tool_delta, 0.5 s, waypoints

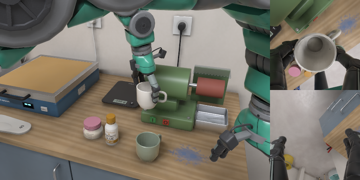R 206 347 295, 0 100 0, -42 1 91, 126, tips 0 -75 146, 12 74 147, -12 74 147. L 43 374 668, 15 98 9, 47 1 -89, 65, tips 0 42 145, 12 -39 147, -12 -40 147. Camera 550, 0 48 88, 100 0 0

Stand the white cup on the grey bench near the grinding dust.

R500500500500500500500 L556677587499500500485t500479496i500517497m500518497
